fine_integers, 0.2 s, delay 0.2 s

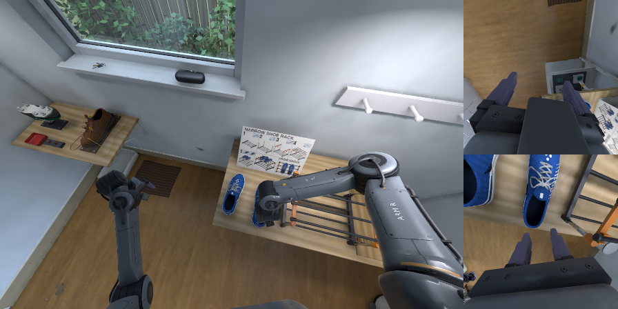R 267 -177 993, -5 -13 -99, 9 -99 12, 40. L 420 379 1070, 0 0 -100, 78 -62 0, 94. Base. Camera 222 -7 1791, 45 -5 -89, -12 -99 0
26692,-17747,99320,30117,1307,-897,3974,41977,37929,106966,-28271,-13696,-39,9400,0,0,0

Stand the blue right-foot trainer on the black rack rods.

27659,-18600,96504,29459,-3220,-825,3974,41967,37938,106972,-28272,-13696,-36,9400,3,-3,-1
